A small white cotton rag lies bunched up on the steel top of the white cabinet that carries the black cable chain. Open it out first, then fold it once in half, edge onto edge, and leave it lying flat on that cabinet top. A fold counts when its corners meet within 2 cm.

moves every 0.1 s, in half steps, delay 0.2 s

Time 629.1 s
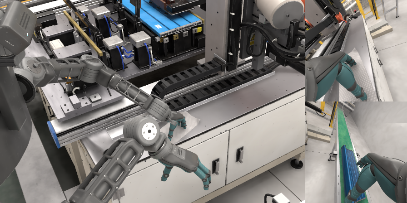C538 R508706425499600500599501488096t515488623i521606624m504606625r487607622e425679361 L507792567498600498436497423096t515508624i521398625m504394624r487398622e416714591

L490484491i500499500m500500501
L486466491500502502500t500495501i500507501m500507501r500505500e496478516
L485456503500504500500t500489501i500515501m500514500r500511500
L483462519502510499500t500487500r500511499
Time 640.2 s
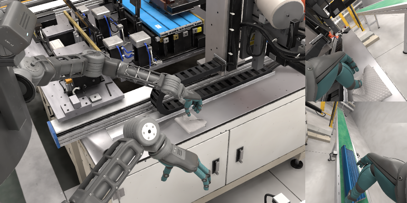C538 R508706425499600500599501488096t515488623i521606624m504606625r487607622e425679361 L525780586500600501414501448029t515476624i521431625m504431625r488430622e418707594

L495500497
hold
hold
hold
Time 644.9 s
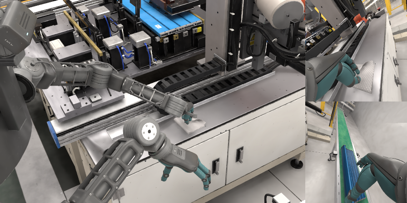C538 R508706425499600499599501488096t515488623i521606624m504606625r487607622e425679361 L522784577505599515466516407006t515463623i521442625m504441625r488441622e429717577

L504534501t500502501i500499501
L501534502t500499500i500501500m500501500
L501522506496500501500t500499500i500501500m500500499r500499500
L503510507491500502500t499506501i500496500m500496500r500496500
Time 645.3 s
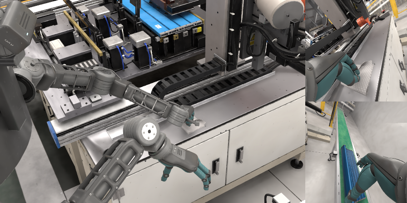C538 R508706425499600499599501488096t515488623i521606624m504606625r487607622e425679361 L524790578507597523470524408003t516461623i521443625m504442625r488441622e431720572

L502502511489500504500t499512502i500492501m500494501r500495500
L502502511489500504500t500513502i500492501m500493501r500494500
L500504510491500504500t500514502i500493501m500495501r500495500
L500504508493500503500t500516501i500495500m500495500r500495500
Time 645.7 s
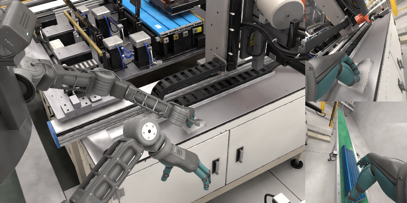C538 R508706425499600500599501488096t515488623i521606624m504606625r487607622e425679361 L524791579506598518470519407009t515463623i521439625m504438625r488437622e431719573

L501506506493500503500t500516501i500495500m500496500r500496500
L501506506t500517501i500495500m500495500r500495500
L498506508495500503500t500515501i500496500m500496500r500496500
L499508506t501516501i500495500m500494500r500494500
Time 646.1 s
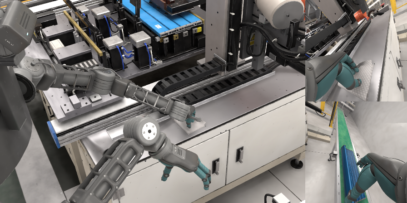C538 R508706425499600500599501488096t515488623i521606624m504606625r487607622e425679361 L525791581504599513470513406027t515474623i521432625m504432625r488431622e431719573

L498508508496500501500m500496500r500496500
L499508506t501513500i500494500m500495500r500495500
L497510505498502501500t501510500
L499510504498502501500t500510500i500495500m500495500r500495500
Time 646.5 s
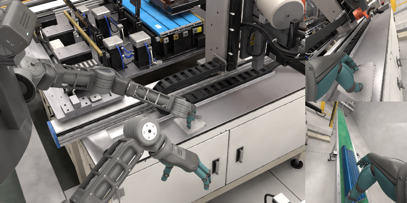C538 R508706425499600500599501488096t515488623i521606624m504606625r487607622e425679361 L526791583503599510470510405045t515486624i521426625m504426625r488425622e431718574

L499508506i500496500
L499508506500500502500t500509500i501493500m500495500r500495500
L499508506500500502500t501506500m500496500
L499508504t500506500i500495500m500495500r500495500
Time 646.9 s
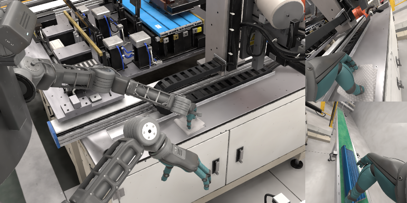C538 R508706425499600500599501488096t515488623i521606624m504606625r487607622e425679361 L526791585503600508469508405058t515494624i521421625m504421625r488420622e431718574

L499508506500500500500t500504500m500496500
L499508506500500500500t500505500i500496500m500495500r500494500
L499508506t500503500m500496500r500496500
L499508506500500500500t501503500i500495500m500495500r500495500
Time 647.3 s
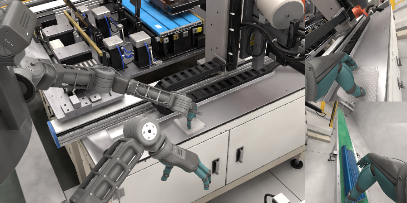C538 R508706425499600500599501488096t515488623i521606624m504606625r487607622e425679361 L527791586502600507469507405069t515499624i521415625m504415625r487415622e431717574

L498508508t501501500
L500508508498500501500t501502500i500495500m500495500r500495500
L500508510
L500506510498500501500t500502500i500495500m500495500r500495500
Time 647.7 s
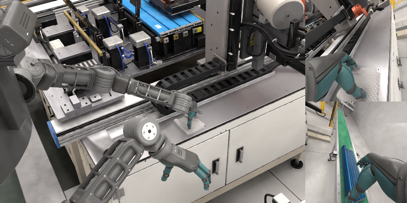C538 R508706425499600500599501488096t515488623i521606624m504606625r487607622e425679361 L527791588502600505469505405079t515504624i521410625m504410625r487409622e431717573

L500506510m500496500
L500506510500500502500t500501500i500495500m500494500r500495500
L502504509500500500500t500500501m500496500
L500504508t500501500i500495500m500495500r500495500
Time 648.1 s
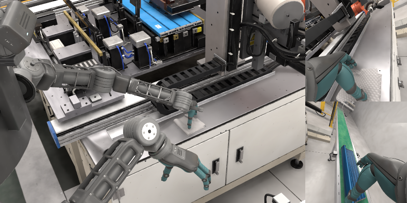C538 R508706425499600500599501488096t515488623i521606624m504606625r487607622e425679361 L527792589501600503469503405089t515508623i521404626m504404625r487404622e432717573

L500504510m500496500
L500500510t501497501
L503480507t500495502e502486511
L505460503t500488503i500506500m500506500r500505500
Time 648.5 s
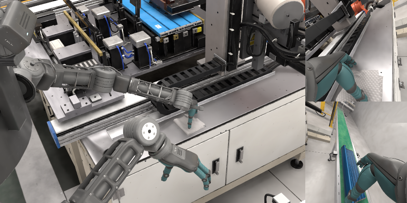C538 R508706425499600499599501488096t515488623i521606624m504606625r487607622e425679361 L528792591501600502469502405096t515511623i521398625m504398625r487398622e432717573

L504454501500504500500t500485501i500512500m500512500r500511500
L499466496500510500500t500489500i500511500m500512500r500511500
L494482492500514502500t500494499i500510500m500512500r500511500
L492490490500518502500i500504500m500505500r500504500
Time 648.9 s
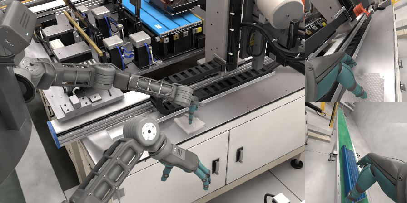C538 R508706425499600500599501488096t515488623i521606624m504606625r487607622e425679361 L528785592501600502467502406075t515497626i521408626m504407625r487406622e431713577

L494490490498522500500t500497500i500503500m500504500r500504500
L492488490498526500500t500501500i500499500m500501500
L487488487498530500500t500496500i500502500m500502500
L484488480498534501500t500497500m500501500
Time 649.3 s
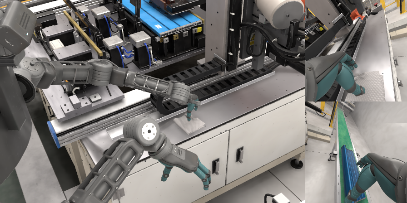C538 R508706425499600500599501488096t515488623i521606624m504606625r487607622e425679361 L527782589501600502453502412064t515493625i521414626m504415625r487414622e427712583

L484488480498538501500t500496500m500502500
L484488480498538501500t500499500m501500500
L484486482500536500500t500495500i500503500m500502500
L486486482498532500500t500501500i500500499m500499500
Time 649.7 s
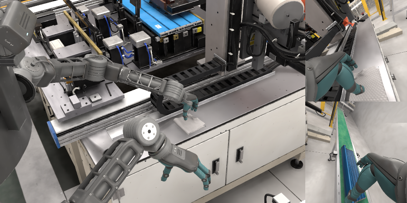C538 R508706425499600500599501488096t515488623i521606624m504606625r487607622e425679361 L524780586500600501435501424059t515490625i521416626m504416625r487415622e420710590

L489490485498526500500i500499500
L494494490498518501500m500499500
L497498495
L498498500500504500500
